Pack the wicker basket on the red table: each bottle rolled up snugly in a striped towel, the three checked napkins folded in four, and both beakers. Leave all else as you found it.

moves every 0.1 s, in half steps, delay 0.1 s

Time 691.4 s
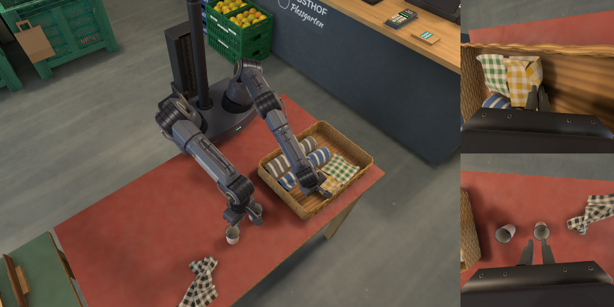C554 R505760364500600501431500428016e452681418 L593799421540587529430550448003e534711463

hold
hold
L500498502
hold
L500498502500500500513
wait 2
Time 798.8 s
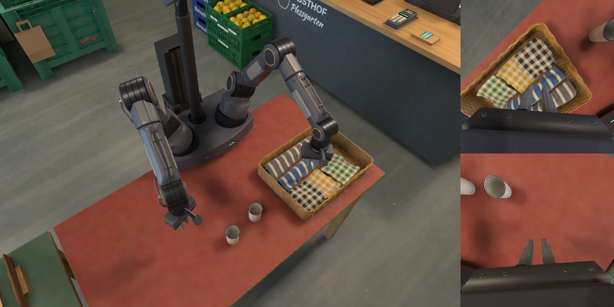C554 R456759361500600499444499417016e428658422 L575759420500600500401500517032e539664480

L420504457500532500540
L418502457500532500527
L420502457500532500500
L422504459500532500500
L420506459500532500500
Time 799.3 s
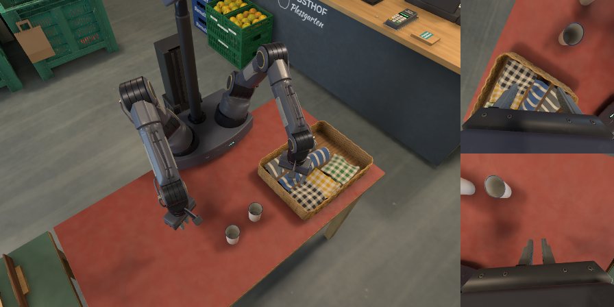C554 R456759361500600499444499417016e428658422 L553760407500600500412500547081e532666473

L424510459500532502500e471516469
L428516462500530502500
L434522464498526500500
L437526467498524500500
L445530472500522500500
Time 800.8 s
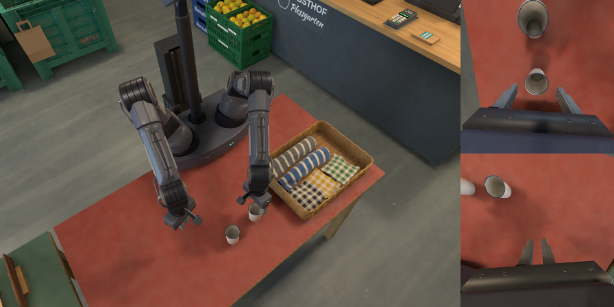C554 R456760361500600499444499417016e428658422 L522779390500600500438500579081e522678456

hold
L500500502
L502504502
L502510502
L502518504
L502524504
L502528502
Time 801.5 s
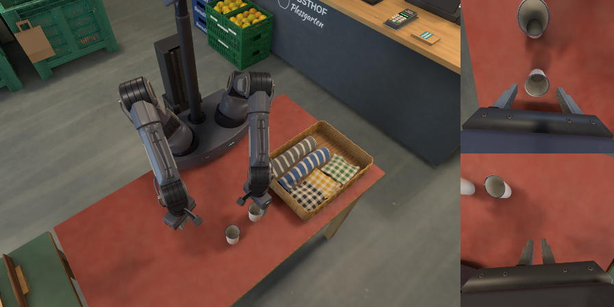C554 R456760361500600499444499417016e428658422 L522781390500600500438500579081e522679455

L502528502
L504528504
L504526504
L502520504
L500512502
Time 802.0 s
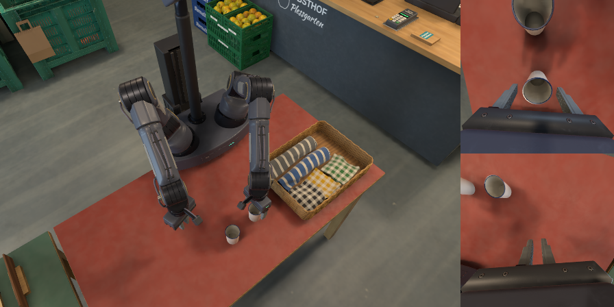C554 R456760361500600499444499417016e428658422 L523790390500600500438500579081e523684452

L500506502
hold
hold
hold
L502498502498502498497
L502498502498502498497
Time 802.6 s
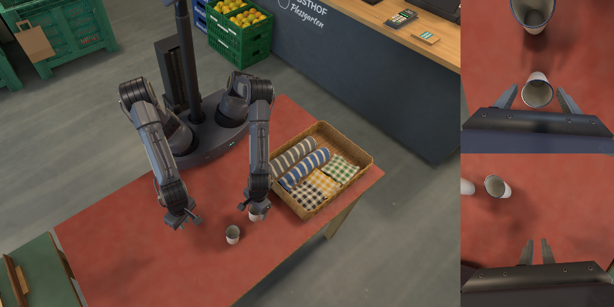C554 R456760361500600499444499417016e428658422 L523791390500600500438500579081e523684452

L500498504500500500500
L500498502500500502497
L500498502500500500500
L500498502500500500497
hold
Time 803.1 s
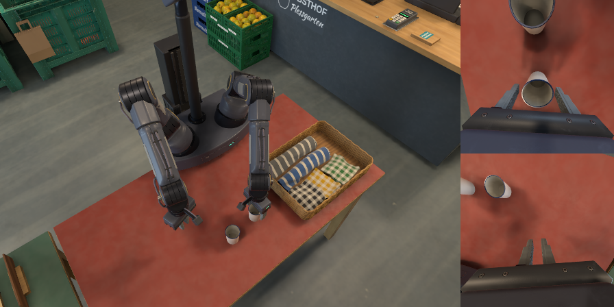C554 R456760361500600499444499417016e428658422 L523791390501600500439500579071e523684452

L502498502500500500497
hold
L500498504500500500497
L500500504
L500498502500500500497
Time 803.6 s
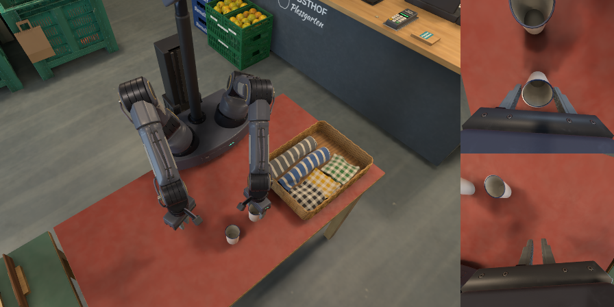C554 R456760361500600499444499417016e428658422 L523791390500600500439500579065e523684452

hold
L500498502500500500497
hold
L502500504498500500497
hold
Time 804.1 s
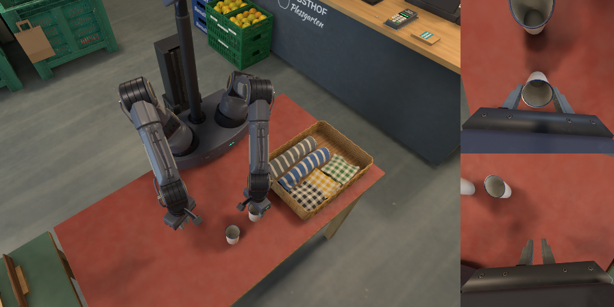C554 R456760361500600499444499417016e428658422 L523791390500600500439500579057e523684452

L502498502500500500497
hold
L500498502500500500497
L500498504500500500497
L500498504500500500497
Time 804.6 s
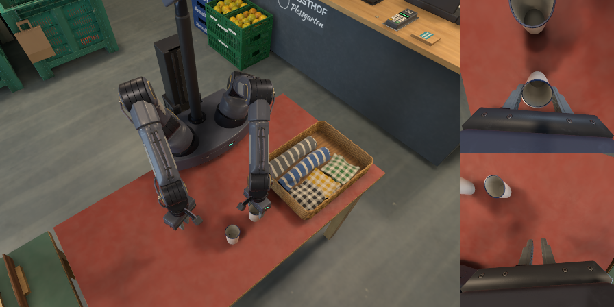C554 R456760361500600499444499417016e428658422 L523791390500600500439500579056e523684452

L500498502500500500497
L500498502500500500497
L500498502500500500497
L500496502500500500497
L502492502498500500497
L502484504498500500497
L501478506500500500497
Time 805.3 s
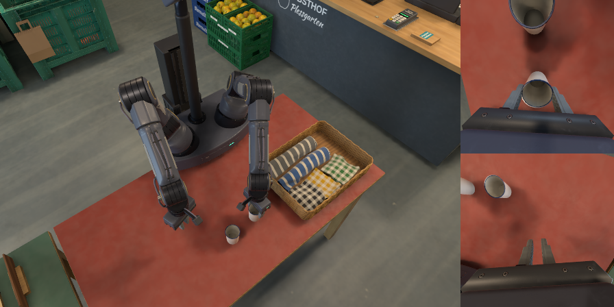C554 R456760361500600499444499417016e428658422 L523790390501600500439501579056e523683453

L502470504500500500497
L504462504500500502497
L505456507500500502497
L507452509500500500497
L508450515500500500497e498474522
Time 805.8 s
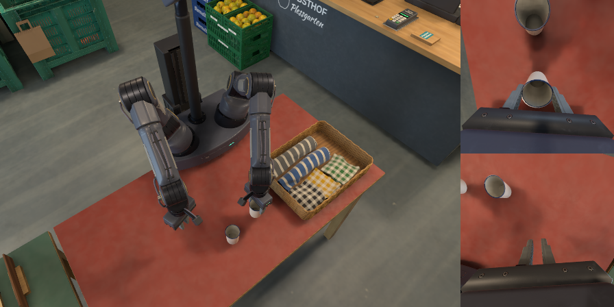C554 R456760361500600499444499417016e428658422 L524781391500600500439500579056e524678457

L516448520500498500497
L521450529500500500497
L526452535500500500497
L533458544500500500497
L543464551500500500497
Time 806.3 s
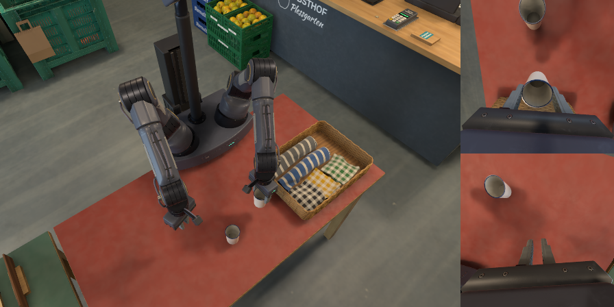C554 R456760361500600499444500417016e428658422 L529767398500600500438500579056e526669467

L550470558500500500497
L555476563500500500497
L555484565500500500497
L560490571500500500497
L562496571502500500497
